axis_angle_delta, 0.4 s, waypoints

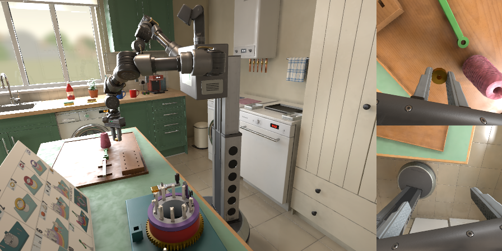R 371 -228 347, 0 0 -100, 50 -87 0, 110. L 552 17 61, 0 0 -100, 77 -64 0, 26. Base. Camera 450 1208 482, -24 -92 -31, -96 26 -4

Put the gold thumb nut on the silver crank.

right position: 0.0 0.0 0.0
left position: 0.0 0.0 0.0; rotation: 0.21 0.33 -0.92 0.1; gripper: 0.0
base: 0.0 0.0 2.1
